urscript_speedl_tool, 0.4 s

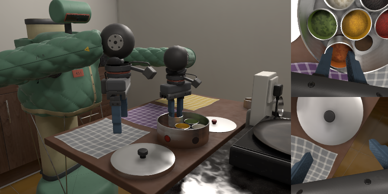R -71 233 627, 0 100 0, -5 0 -100, 110. L 105 302 853, 0 100 0, -82 0 -58, 27. Base. Camera 1146, 0 26 97, 100 2 0

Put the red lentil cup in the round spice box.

speedl(in_tool([0.000, 0.000, 0.000, 0.00, 0.00, 0.00]), a=5) # right
rq_move(0) # right
speedl(in_tool([0.001, -0.001, 0.025, 0.00, 0.00, 0.00]), a=5) # left
rq_move(179) # left
set_base([0.000, 0.000, 0.000])
